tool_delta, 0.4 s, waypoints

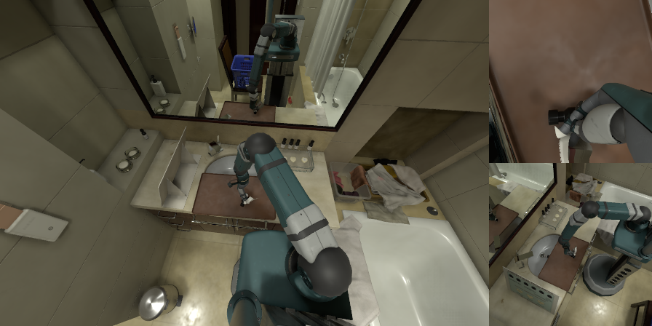R 9 922 372, 34 60 -72, -25 80 55, 0, tips 13 66 117, 21 55 123, 4 51 123. Base. Head 8 55. Camera 1754, 0 82 57, 100 0 0

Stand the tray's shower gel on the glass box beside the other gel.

R497498505503500500500t506516489i499486493m501495496 B500500500 E500500
